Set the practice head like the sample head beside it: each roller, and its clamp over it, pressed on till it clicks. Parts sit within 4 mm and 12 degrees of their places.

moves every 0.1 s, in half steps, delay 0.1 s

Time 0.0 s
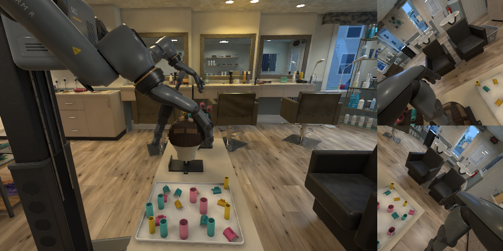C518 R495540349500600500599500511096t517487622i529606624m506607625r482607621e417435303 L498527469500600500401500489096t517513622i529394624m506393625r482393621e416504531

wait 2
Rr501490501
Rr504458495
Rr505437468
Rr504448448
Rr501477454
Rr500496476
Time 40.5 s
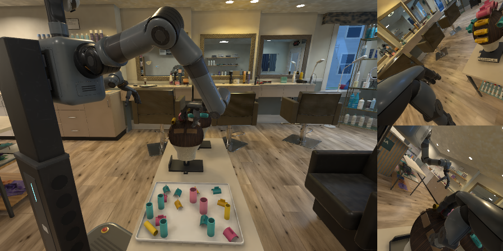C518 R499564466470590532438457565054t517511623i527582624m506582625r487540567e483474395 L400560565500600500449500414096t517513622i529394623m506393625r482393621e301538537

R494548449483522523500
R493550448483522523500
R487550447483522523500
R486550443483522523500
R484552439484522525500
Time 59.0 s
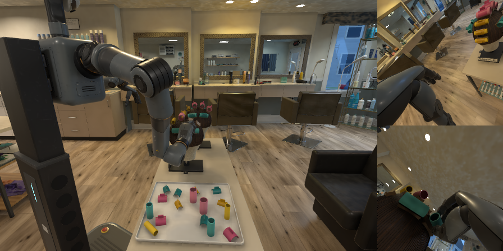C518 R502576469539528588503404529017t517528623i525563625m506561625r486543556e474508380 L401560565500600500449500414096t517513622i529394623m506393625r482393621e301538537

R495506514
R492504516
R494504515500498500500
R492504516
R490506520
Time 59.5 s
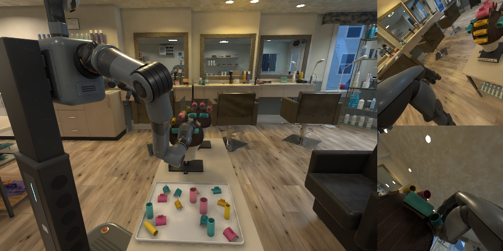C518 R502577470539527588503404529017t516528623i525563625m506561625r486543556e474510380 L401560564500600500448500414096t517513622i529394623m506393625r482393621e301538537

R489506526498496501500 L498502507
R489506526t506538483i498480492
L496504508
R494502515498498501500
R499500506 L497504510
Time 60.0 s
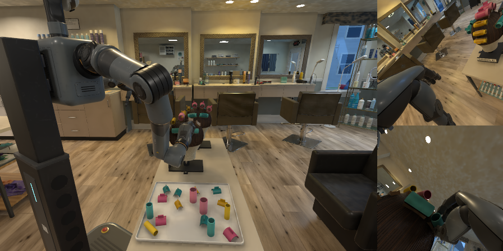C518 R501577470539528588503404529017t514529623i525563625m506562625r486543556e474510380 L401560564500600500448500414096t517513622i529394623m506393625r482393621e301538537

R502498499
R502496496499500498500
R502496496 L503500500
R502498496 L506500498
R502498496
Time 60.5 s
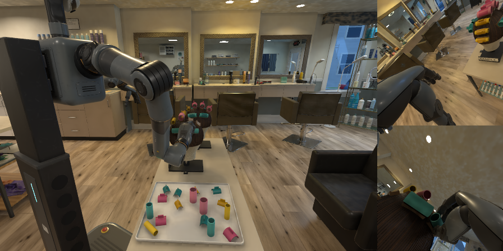C518 R501577470539529588503405530017t515528623i525563625m506561625r486543556e474509380 L400560565500600500449500414096t517513622i529394623m506393625r482393621e300538537

L502500499
Rt504530489i499485495m500485493
Rt501511498i500495499m500495498
R503500498t500499500i500501500m500501500
Rt500499500i500501500
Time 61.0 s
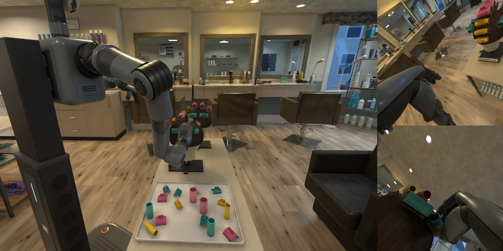C518 R501577470539528588503405530018t516528623i525564625m506561625r486543556e474509380 L401560565500600500449500414096t517513622i529394623m506393625r482393621e301538537

R501498494t499499500i500501500m500502500
R505490481t499498500i500502500m500503500 L498500501
R510482467501502502500t500495500i500505500m500507500r500499502
R513482457504506512500t501491500i501510500m500512500r500499505e507466500 L497500500
R515490453508512524500t501487500i501514500m500516500r500499506
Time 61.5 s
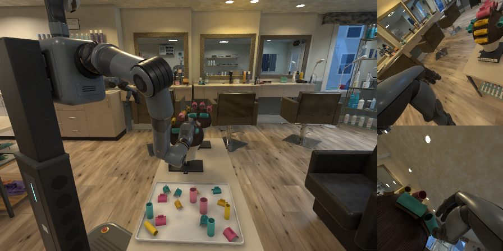C518 R503575466539528587504404529026t515524623i525568625m506565625r486543556e474505379 L401560565500600500449500414096t517513622i529394623m506393625r482393621e301538537

R516504458511518527500t501486500i501515500m500516500r500499505
R520516460510520530500t501491500i501509499r500499505
R521524461510520530500r500499504
R521530461512520529500r500499503
R520532460513520527500i500501500
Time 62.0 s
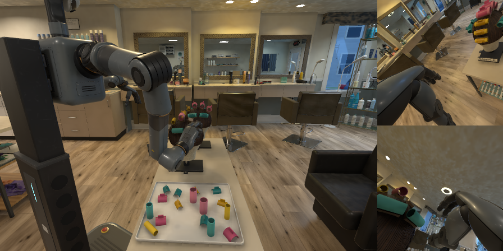C518 R508577454545532584532407518059t517509623i527584625m506585625r487541565e474503378 L401560565500600500449500414096t517513622i529394623m506393625r482393621e301538537

R518534458513520527500r500500501
R515534453512522529500
R507532450512522529500
R498534444513522527500
R489534443513522527500
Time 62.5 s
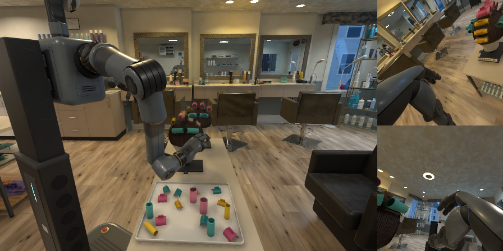C518 R513586441551535578558419498060t517509623i527585624m506585625r487540567e470508375 L401560565500600500449500414096t517513622i529394623m506393625r482393621e301538537

R483534442513520527500
R479536446513520527500e488504491
R476538448512520529500
R474538452512518529500
R473538455515518529500
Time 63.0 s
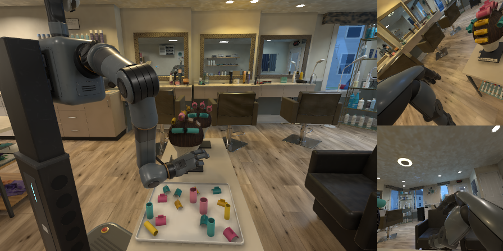C518 R509596425556540573575439475060t517509623i527585624m506585625r487540567e466510372 L401560565500600500449500414096t517513622i529394623m506393625r482393621e301538537

R476540458515518529500
R476540463515516529500
R479538466515516529500
R481538472516516531500
R485538477515516529500
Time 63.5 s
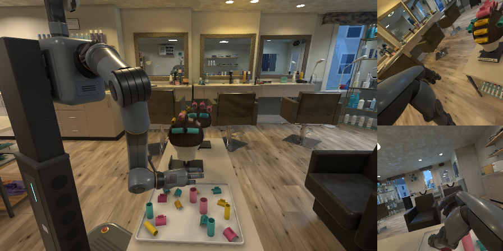C518 R501609413555546569583470454060t517509623i527585624m506585625r487540567e461512369 L401560565500600500449500414096t517513622i529394623m506393625r482393621e301538537

R487536480516518528500
R488538484516518528500
R494540492513514523500
R499538498509510516500
R500522500
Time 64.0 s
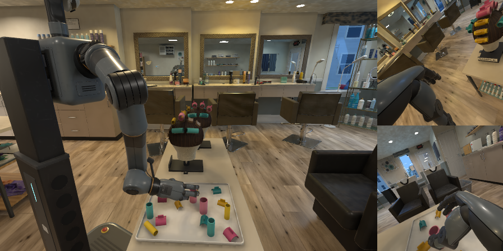C518 R499618409554549568580496440060t517509623i527585624m506585625r487540567e459514368 L400560565500600500449500414096t517513622i529394623m506393625r482393621e301538537

hold
R500500500498500501500
hold
hold
R509518516t500503500i500497500m500497500
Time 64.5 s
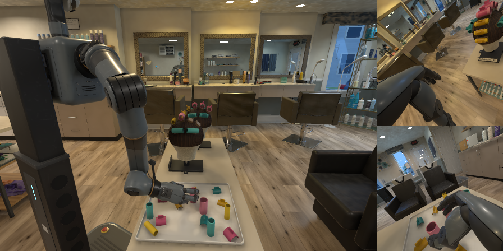C518 R499621409554550568578500438060t517509623i527585624m506585625r487540567e459516369 L400560565500600500449500414096t517513622i529394623m506393625r482393621e301538537

R518536527t500506500i499495500m500495500e501536517
R518538527i499495500m500495500
R515532519t500505500i500495500m500495499
R508522511t500504500i500495500m500494499
R504512505t500504500i500495500m500495500
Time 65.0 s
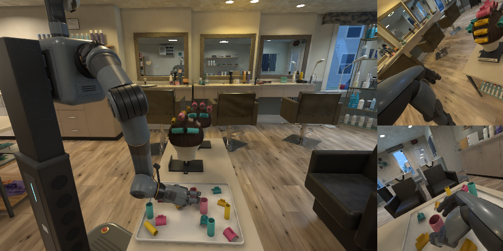C518 R502629414554550568579500438049t517514623i527580625m506579625r487540567e458524372 L401560565500600500449500414096t517513622i529394623m506393625r482393621e301538537

R501506502t500504500i500495500m500496500
Rt500504500i500495500m500496500
Rt500504500i500495500m500495500
R499498498t500504500i500496500m500495500
Rt500504500i500496500m500496500
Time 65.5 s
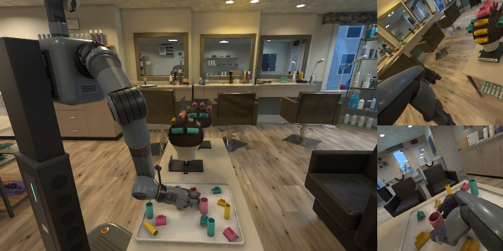C518 R503631415554550568578500438036t517520623i526572625m506572624r487540567e457526373 L401560565500600500449500414096t517513622i529394623m506393625r482393621e301538537

R500500500t500504500i500496500m500495500
Rt500504500i500496500m500495500
R500496500t500499500i500501500m500498500
R498478501t501516496i499493498m500494497r500500499
R501458502t503532489i499485495m500487494r500500497
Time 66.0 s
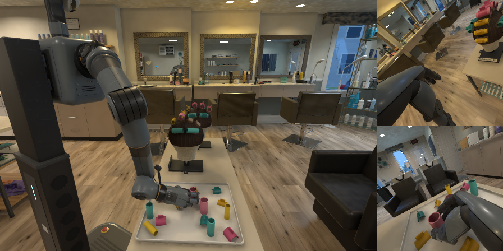C518 R503630415554550568578500438028t517522624i525568625m506567625r487540567e458525373 L401560565500600500449500414096t517513622i529394623m506393625r482393621e301538537

R508444504500494490500t505543481i498478493m500481491
R516436508499488478500i498478492r500500497
R524440515498484471500i498477492m500479491r500500497
R531446521499480468500r500500497
R534452525499478468500m500479490r500500497e514494509
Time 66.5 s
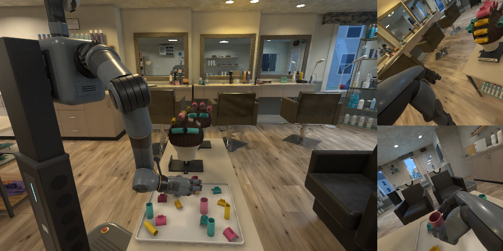C518 R506616417555544571582488444024t516527623i525567624m506566624r487540563e461517370 L400560565500600500449500414096t517513622i529394623m506393625r482393621e301538537

R533454527497478470500
R534456532497478470500t507541481r500501497
R534456532497478470500
R534454535495478471500
R531456537495476471500r500501498
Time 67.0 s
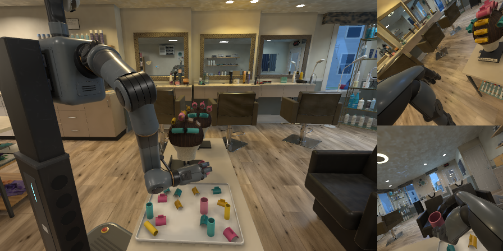C518 R515602425549530582585462463024t516526623i525567624m506566624r487541558e464515373 L401560565500600500449500414096t517513622i529394623m506393625r482393621e301538537

R530456540495476471500
R529454541497476472500
R527454545497476472500
R525454546495478471500
R521454547495476471500
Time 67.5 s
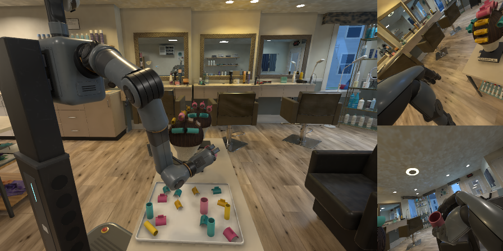C518 R523588438535522591576436486024t516526623i525567624m506566624r486542556e470513377 L401560565500600500449500414096t517513622i529394623m506393625r482393621e301538537

R518452549497476472500
R513454550497476472500
R512454551497476472500e524490522
R506456554497476472500
R503456553497476472500
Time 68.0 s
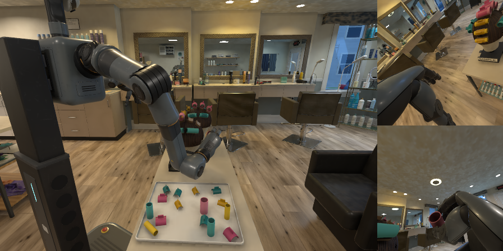C518 R527575453519518597556418504024t516526623i525567624m506566624r486542556e475510382 L401560565500600500449500414096t517513622i529394623m506393625r482393621e301538537

R498458550498476471500
R492458549498476471500
R489462548497476472500
R486464548497476472500
R484466548497474472500
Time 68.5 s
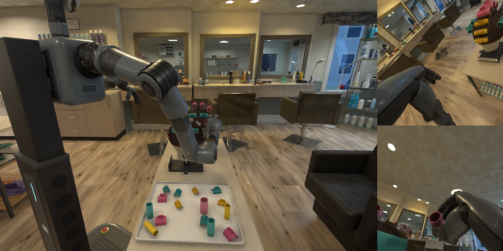C518 R525565466503518598532407516024t516526623i525567624m506566624r486542556e478509385 L401560565500600500449500414096t517513622i529394623m506393625r482393621e301538537

R481468545497474472500
R478474540497476472500
R475476537497476472500t508541481r500501500
R474480535497476472500
R474482532497474472500
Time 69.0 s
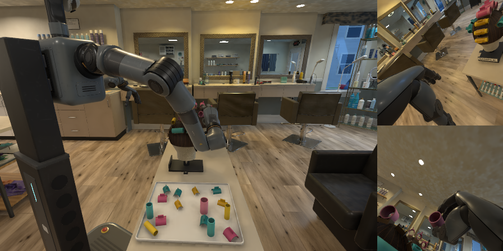C518 R518556479483524596498403524024t517526623i525567624m506566624r486543556e482506391 L401560565500600500449500414096t517513622i529394623m506393625r482393621e301538537

R475486529495474474500
R475488527495476474500
R474492522495476474500
R475494519495476471500
R478496517495476471500
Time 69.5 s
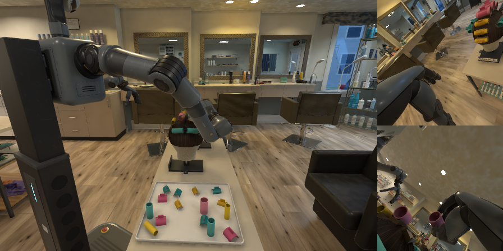C518 R510553486469534589467409524024t518526623i525567624m506565624r486543556e485505395 L401560565500600500449500414096t517513622i529394623m506393625r482393621e301538537

R483498513494476472500
R486500511491478472500
R487500510493478470500
R489500508494478472500
R492502506493478470500
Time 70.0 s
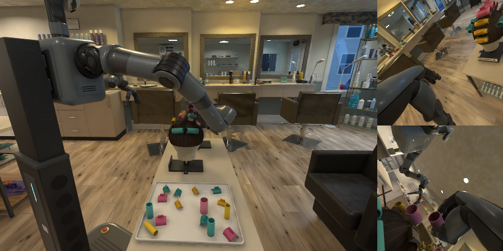C518 R505554489463548580441422519024t518526623i525567624m506565624r486543556e487503398 L401560565500600500449500414096t517513622i529394623m506393625r482393621e301538537

R495502504493478470500
R498502501491478472500
R502504499490480470500
R503506498491480472500
R503514498492482476500
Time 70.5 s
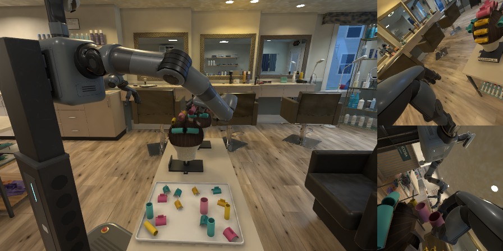C518 R504555489464564568418443510024t518526623i525567624m506565624r486543556e489500402 L401560565500600500449500414096t517513622i529394623m506393625r482393621e301538537

R499524498494488482500
R499518498497494490500
hold
hold
hold
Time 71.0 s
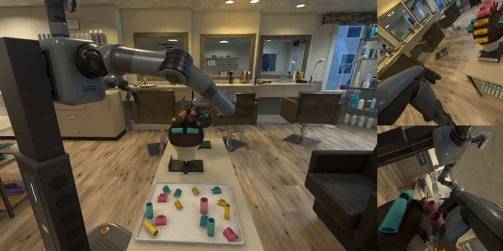C518 R505559488467572561410456504024t518526623i525567624m506565624r486543556e490500404 L401560565500600500449500414096t517513622i529394623m506393625r482393621e301538537

hold
R498504504494494499500
R495510506490488500500
R495512506
R497514502
R496516498500498500500
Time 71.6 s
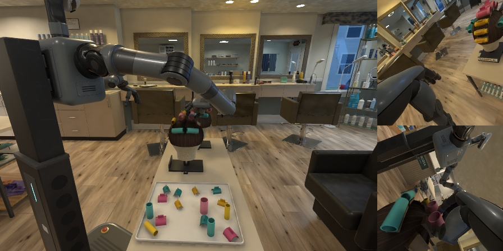C518 R504562489464574556410456501024t518526623i525567624m506565624r486543556e490502408 L401560565500600500449500414096t517513622i529394623m506393625r482393621e301538537

R494518495498498501500 L499498498
R495514496t505541481m500480491
R495514496
R494520495497500500500
R494524495
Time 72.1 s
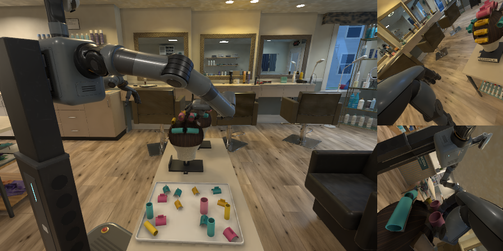C518 R504563489463574556411455501024t516526623i525567624m506566624r486543556e490503408 L400560565500600500449500414096t517513622i529394623m506393625r482393621e301538537

R494524495496498501500
hold
R496514498497498500500
R497506500
R498500501500500500500
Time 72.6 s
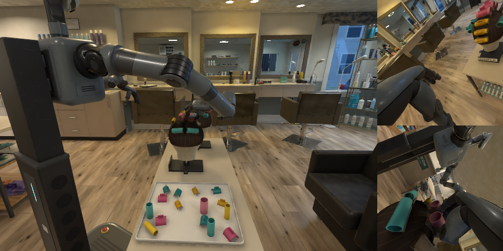C518 R504563489464575556410456501024t516527623i525567624m506566624r486543556e490503408 L400560565500600500449500414096t517513622i529394623m506393625r482393621e301538537

R501496502502500499500
hold
hold
hold
R500496500t505541481
R500494500
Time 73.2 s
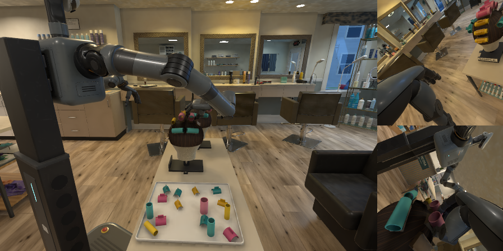C518 R504563489464575556410456501024t517526623i525567625m506566624r486543556e490503407 L401560565500600500449500414096t517513622i529394623m506393625r482393621e301538537

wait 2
R500496500t502522493i499488497m500490496
R498498501t500501500i500500501m500499500
Rt500499500i500501500m500501500
R501494502t500499500i500501500m500501500
R506476501t500499499i500502499m500502499
R506458498497498500500t500499500i500503500m500503500e504472499
R489446488491492494500t500493500i501508500m500508500r500498504
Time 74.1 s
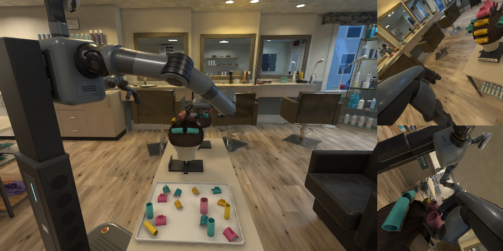C518 R505560489464574556410456501028t517524623i526569625m506567624r486543556e491502407 L401560565500600500449500414096t517513622i529394623m506393625r482393621e301538537

R467448477483488488500t500488500i501513500m500513500r500497506
R452468466478484484500t500486500i501513500m500515500r500497507
R447492457473480485500t500491500i501508500m500510500r500499506
R451510452471478485500r500500504
R458522449471478485500
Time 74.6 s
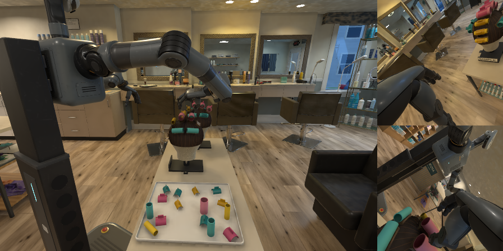C518 R496551481467586539406466496058t517510623i527584625m506584624r487540564e489486402 L400560565500600500449500414096t517513622i529394623m506393625r482393621e301538537

R466530443472478486500r500500502
R471536439473478485500r500500501
R476540435473478485500
R481542432473476485500
R488544429473476485500
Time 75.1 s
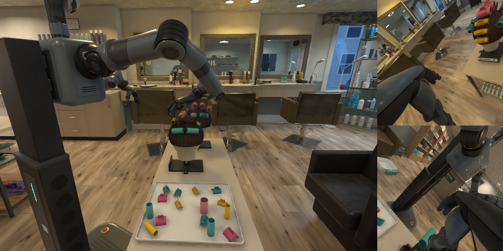C518 R487560464477597508404479483060t517509623i527585625m506585624r487540567e487481400 L400560565500600500449500414096t517513622i529394623m506393625r482393621e301538537

R494546426473476485500
R500548424473476485500
R505548421473476485500
R508548418473476485500
R512548417473476485500
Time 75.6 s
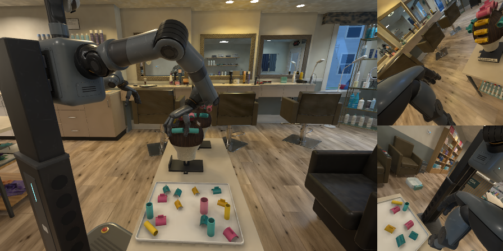C518 R487573442493598480407486466060t517509623i527585625m506585624r487540567e487481399 L401560565500600500449500414096t517513622i529394623m506393625r482393621e301538537

R516548419474476482500
R522548423475476481500
R527546427477476483500
R527546429477476483500
R529544435477476480500
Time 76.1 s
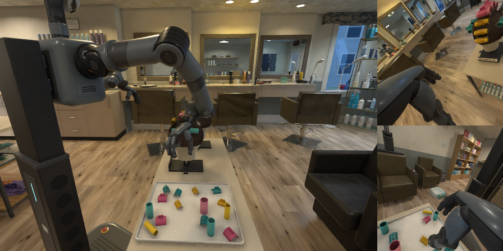C518 R493586420516590459415491448060t517509623i527585625m506585624r487540567e488486399 L400560565500600500449500414096t517513622i529394623m506393625r482393621e301538537

R531544441480474480500
R528544448481474479500
R526544458483474478500
R525546466483472478500
R520546477486472478500
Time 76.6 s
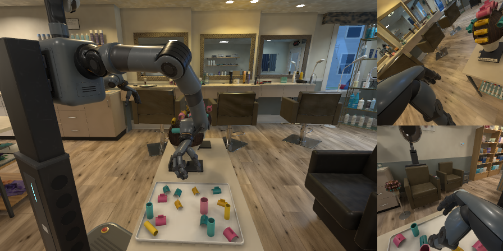C518 R503600402546573450431495428060t517509623i527585625m506585624r487540567e489499401 L400560565500600500449500414096t517513622i529394623m506393625r482393621e301538537

R513546487489470478500
R508550497490470477500
R497556510492470476500e495564529
R491560517493472478500e491570537
R492556519496480485500
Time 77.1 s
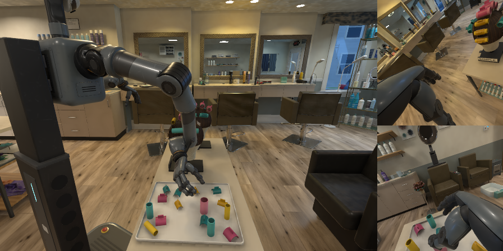C518 R507612401571557458450498413060t517509623i527585625m506585624r487540567e488512405 L401560565500600500449500414096t517513622i529394623m506393625r482393621e301538537

R495548514498486491500
R499526506
R498508501
hold
hold
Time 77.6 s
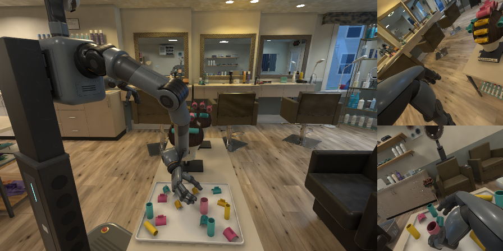C518 R506621404580550466461500408060t517509623i527585625m506585624r487540567e485523411 L401560565500600500449500414096t517513622i529394623m506393625r482393621e301538537

R515518493t500504500i500498499m500497500
R530536487t500506500i500496499m500495500
R527540487i500495500
R520532490t500505500i499495500m500495500
R512522493t500504500i499495500m500495500
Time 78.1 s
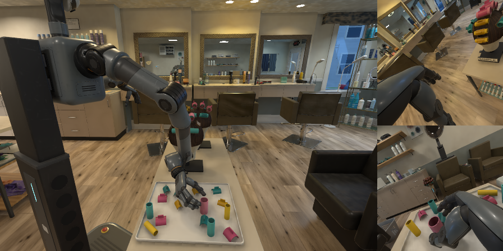C518 R511627402579550465460500408051t517513623i527581624m506581624r487540567e484527412 L401560565500600500449500414096t517513622i529394623m506393625r482393621e301538537

R505512496t500504500i500495500m500495500
Rt500504500i500496500m500495500
Ri500496500m500495500
R500500500t500503500i500496500m500495500
Rt500503500i500496500m500495500
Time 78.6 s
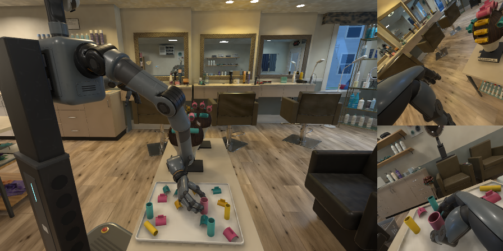C518 R512631401579550466460500408038t517519623i526574624m506573624r487540567e482529413 L400560565500600500449500414096t517513622i529394623m506393625r482393621e301538537

Rt500504500i500496500m500495500
Rt500504500i500496500m500495500
Rt500504500i500496500m500495500
R500496500t500499500i500496500m500498500
R500478500t500501500i500501500
